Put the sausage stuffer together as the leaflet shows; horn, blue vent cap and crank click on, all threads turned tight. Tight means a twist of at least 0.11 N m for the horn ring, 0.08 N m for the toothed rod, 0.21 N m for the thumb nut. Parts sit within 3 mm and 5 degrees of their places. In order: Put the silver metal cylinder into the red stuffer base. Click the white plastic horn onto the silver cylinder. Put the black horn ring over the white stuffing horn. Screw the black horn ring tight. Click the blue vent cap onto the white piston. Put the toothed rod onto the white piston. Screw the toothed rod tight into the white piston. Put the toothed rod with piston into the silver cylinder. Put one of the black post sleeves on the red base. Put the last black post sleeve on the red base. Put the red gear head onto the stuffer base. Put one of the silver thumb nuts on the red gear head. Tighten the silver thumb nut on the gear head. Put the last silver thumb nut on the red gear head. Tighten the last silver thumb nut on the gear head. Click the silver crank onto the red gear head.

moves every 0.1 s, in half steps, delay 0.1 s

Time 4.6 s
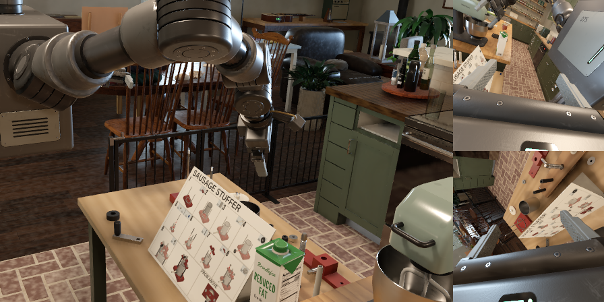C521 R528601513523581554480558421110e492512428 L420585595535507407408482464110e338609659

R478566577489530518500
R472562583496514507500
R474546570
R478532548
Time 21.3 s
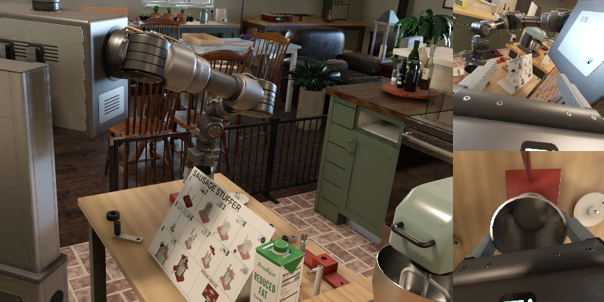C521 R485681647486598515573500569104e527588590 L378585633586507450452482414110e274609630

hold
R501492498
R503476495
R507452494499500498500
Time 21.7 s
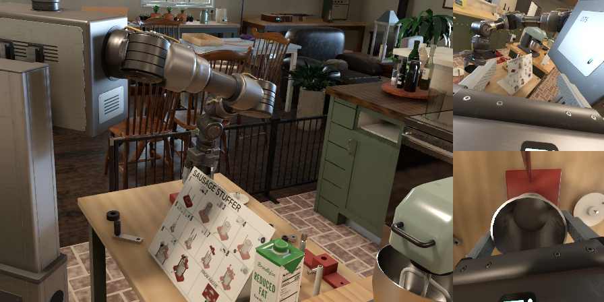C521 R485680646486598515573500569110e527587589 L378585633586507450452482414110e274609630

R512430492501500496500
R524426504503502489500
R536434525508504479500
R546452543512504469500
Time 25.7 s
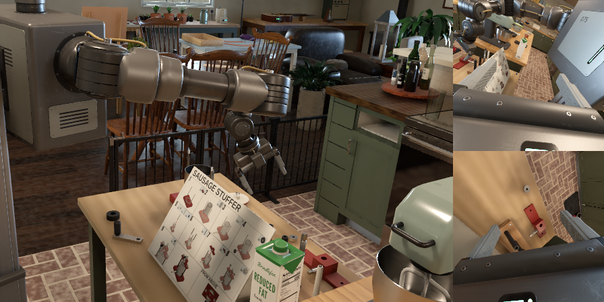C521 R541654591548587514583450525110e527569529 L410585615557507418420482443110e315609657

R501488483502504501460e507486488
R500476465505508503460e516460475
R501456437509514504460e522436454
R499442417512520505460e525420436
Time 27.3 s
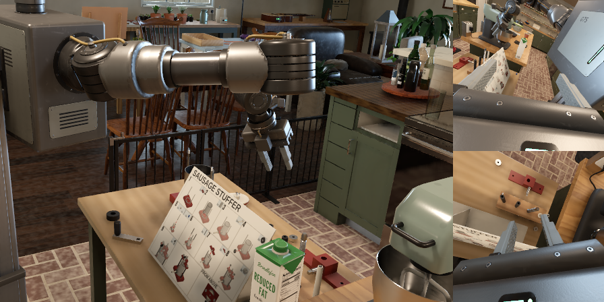C521 R541617532539590521582476448045e526542459 L410584615557507418420482443110e315609657

R512506478532562524500
R515514485532562524500
R514518490530562525500
R512520490528562525500
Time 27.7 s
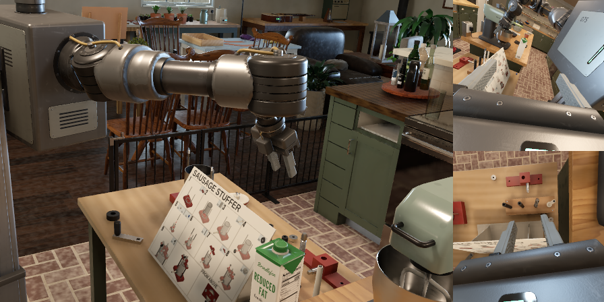C521 R544618527534591525555502417045e522547450 L410585615557507418420482443110e315609657

R512520492526562526500
R513520494526562526500
R513520494527562528500
R513520494525562528500
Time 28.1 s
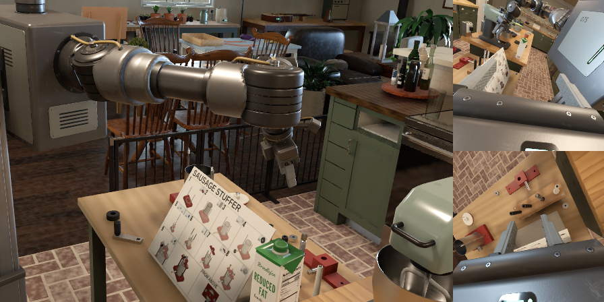C521 R546622526529592528515525404045e520550446 L410585615557507418420482443110e315609657

R512520492525562530500
R512520492523562529500
R512522490522564531500
R512520492522564531500
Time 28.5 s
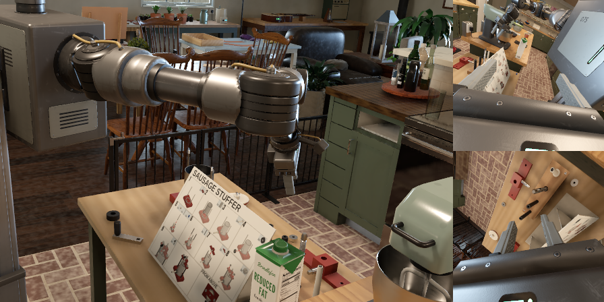C521 R548626524524592532469538413045e518552444 L410585615557507418420482443110e315609657

R513520494520562532500
R513520494520562532500
R512520492518562532500
R512520492516564535500
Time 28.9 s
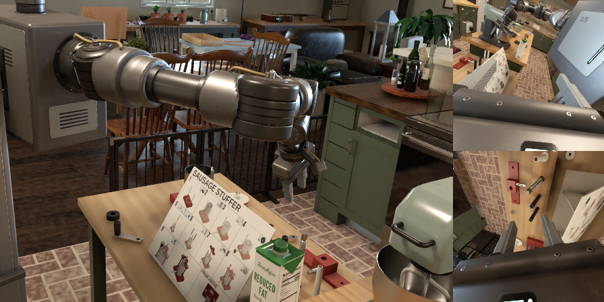C521 R551630523518592536429537440045e517554442 L410585615557507418420482443110e315609657

R514524490514562535500
R518532489514562535500
R526552480514560533500
R536572473511558532500e507506510
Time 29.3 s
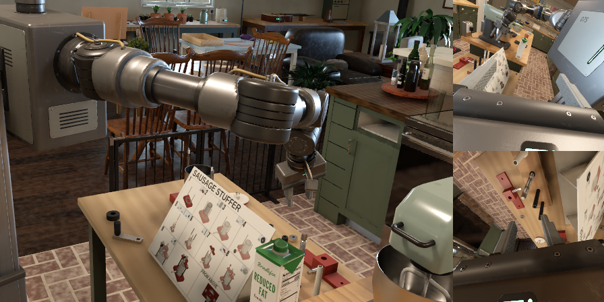C521 R554635521512591539405522478045e517555442 L410585615557507418420482443110e315609657

R544592466510546526500e516506518
R548600463507534519500e519514530
R549604461504522513500e521528538
R545604462503518510500
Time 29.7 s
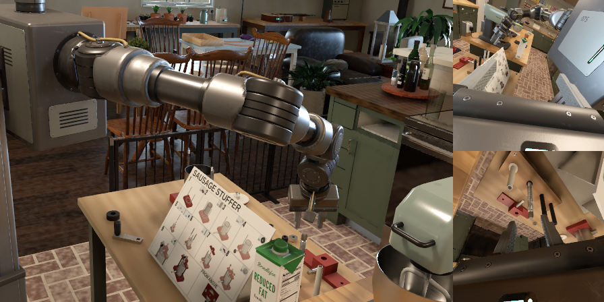C521 R562653515508591541400505508045e521558448 L410585615557507418420482443110e315610657

R539598470502514508500
R534590480501510504500
R522570496501506502500
R510550507
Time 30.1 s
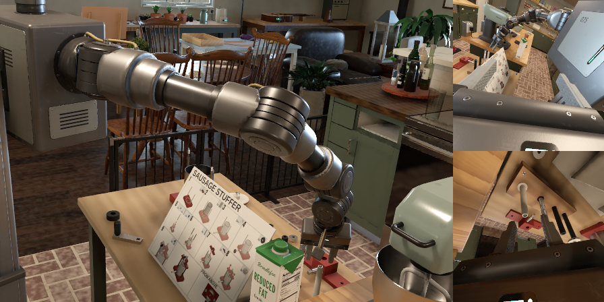C521 R570671509507591542401500516045e525565457 L410584615557507418420482443110e315610657

R503524512
R500508506
hold
hold
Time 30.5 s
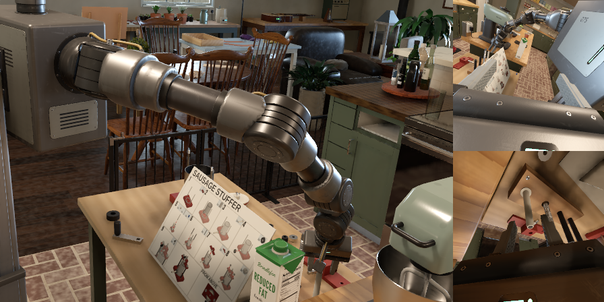C521 R570676511507591542401500517045e526567459 L410585615557507418420482443110e315610657

hold
R502510506
R501522512
R501534518
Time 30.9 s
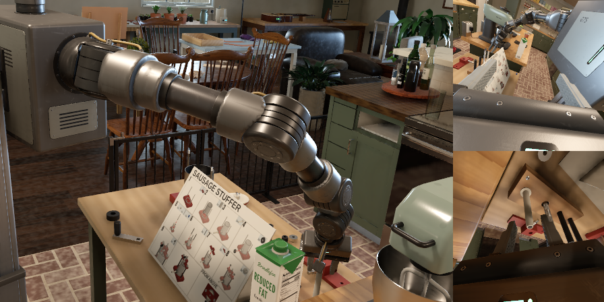C521 R570677511507591542401500517045e526569461 L410585615557507418420482443110e315610657

R502538520
R502542522
R504544520
R503538516500500500500
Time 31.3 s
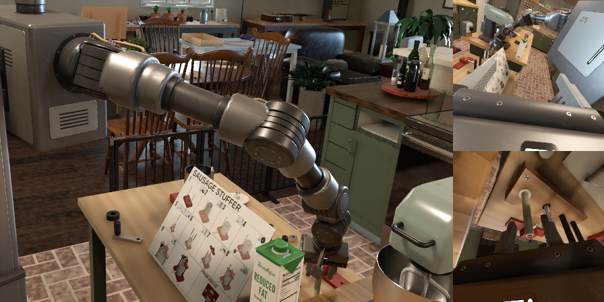C521 R571684515507591542401500517045e527574467 L410585615557507418420482443110e315610657

R501530512
R500516508
hold
hold
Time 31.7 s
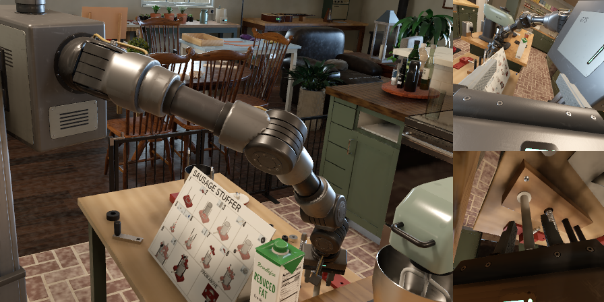C521 R571690518507591542401500517045e527578470 L410585615557507418420482443110e315610657

hold
hold
hold
R502500499
hold
R502500499
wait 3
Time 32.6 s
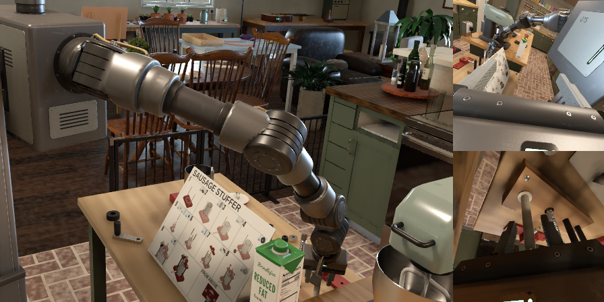C521 R572689518507591542401500517045e527578470 L410585615557507418420482443110e315610657

R500500500500500500464
hold
hold
hold
hold
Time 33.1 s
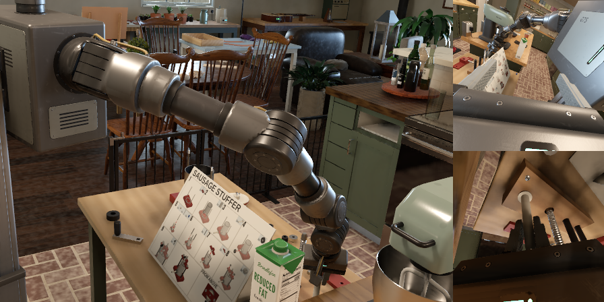C521 R572690518507591542401500517015e527578471 L410585615557507418420482443110e315610657

hold
R498490499
R498472499500500500504
R498446499500498500500e502452477
R494422500500494500500e500444465
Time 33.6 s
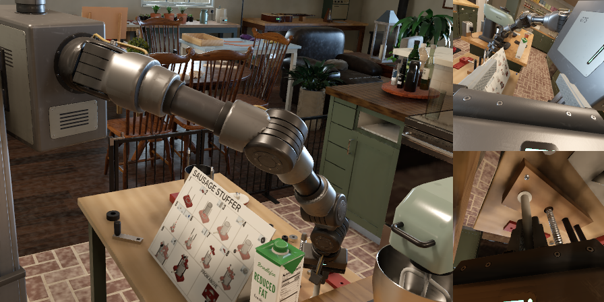C521 R571686517507591542401500517015e528574468 L410585615557507418420482443110e315610657

R485404498501490496500e492438444
R474392497502484493500e481440426
R468384497502480491500
R466382497502478491500
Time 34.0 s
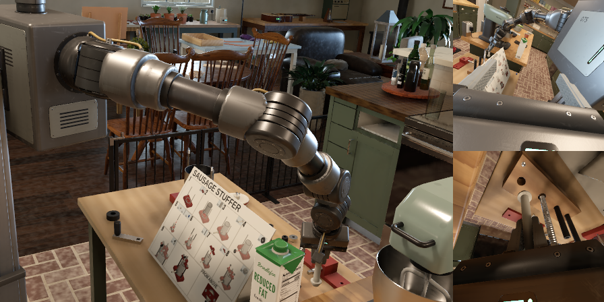C521 R568668517507590543400504509015e524562455 L410585615557507418420482443110e315610657

R463384500503476489500
R457386504502472487500
R448392515503464482500
R438400530504456476500
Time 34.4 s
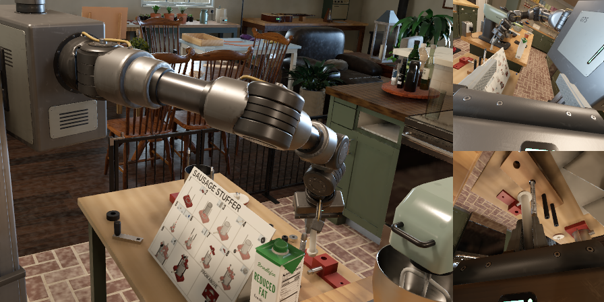C521 R561646517508589545401512493015e517556442 L410585615557507418420482443110e315610657

R428418548504448472500
R423438564505442467500
R422462575507438465500
R421482581506436463500
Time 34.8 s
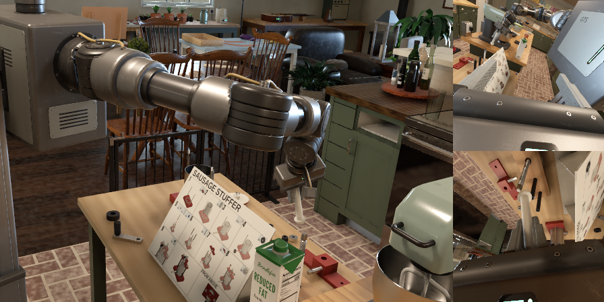C521 R547631527508586550414531461015e515555438 L410584615557507418420482443110e315610657

R422494583506436463500
R422500585507438460500
R421502585507440459500e532498547
R422502583507442459500e535494557
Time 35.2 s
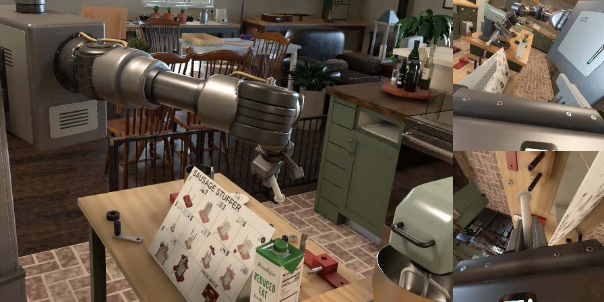C521 R532630543508582557448552432015e519556445 L410585615557507418420482443110e315609657

R421500585506440457500
R422500585506442455500
R422502585506444455500
R422502585507444452500
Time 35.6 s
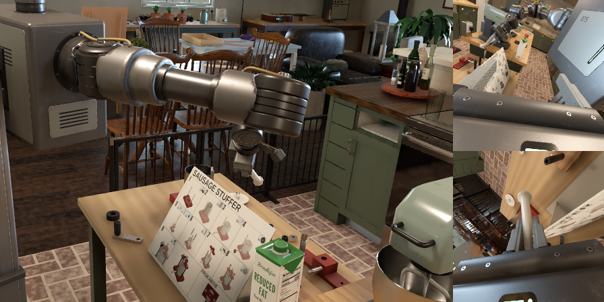C521 R517630559508578563494563423015e527556460 L410585615557507418420482443110e315609657

R422502583507444452500e531512601
R422500583506446450500e531516608
R422500585506446450500
R421500585506448448500
